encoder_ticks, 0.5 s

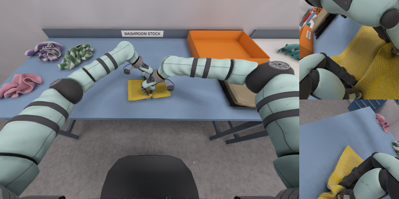R joints 89 43 -81 92 116 -52 -17, 503 10 824, 0 0 -100, 0 100 0, 2, tips 11 26 105, 18 39 104, 3 42 107. L joints 79 28 -53 61 117 -81 -29, 600 10 823, 0 0 -100, 0 100 0, 2, tips 14 -27 105, 19 -43 106, 5 -40 103. Torso joints 173. Base. Head 0 46. Camera 184 0 1274, 52 0 -85, 0 -100 0
3062,2537,1126,3098,3372,1458,1854,2,11,26,105,18,39,104,3,42,107,2944,2371,1449,2740,3381,1129,1720,2,14,-27,105,19,-43,106,5,-40,103,173,0,0,2048,2049,2569

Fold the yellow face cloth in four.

3109,2564,1147,3125,3417,1414,1891,0,19,67,82,13,14,88,5,25,97,2984,2398,1458,2775,3416,1087,1778,0,18,-67,82,14,-14,88,4,-32,98,174,0,0,2048,2049,2568
